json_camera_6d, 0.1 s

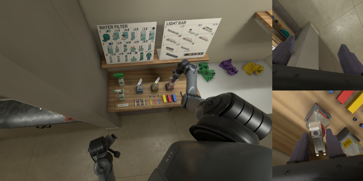R 373 -112 973, 0 43 90, -60 72 -35, 36. L -173 348 651, 0 43 90, -64 69 -33, 94. Base. Head -50 65. Camera 1885, 0 -43 -90
{"right": {"position": [0.373, -0.112, 0.973], "rotation": [0.803, 0.537, -0.260, -0.596, 0.725, -0.345], "gripper": 0.036}, "left": {"position": [-0.173, 0.348, 0.651], "rotation": [0.766, 0.581, -0.276, -0.643, 0.691, -0.329], "gripper": 0.094}, "base": [0.000, 0.000, 0.000], "head": [-0.872, 1.126]}

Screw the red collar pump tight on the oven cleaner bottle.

{"right": {"position": [0.373, -0.111, 0.973], "rotation": [0.802, 0.537, -0.260, -0.597, 0.724, -0.345], "gripper": 0.015}, "left": {"position": [-0.173, 0.348, 0.651], "rotation": [0.766, 0.581, -0.276, -0.643, 0.691, -0.329], "gripper": 0.094}, "base": [0.000, 0.000, 0.000], "head": [-0.872, 1.126]}
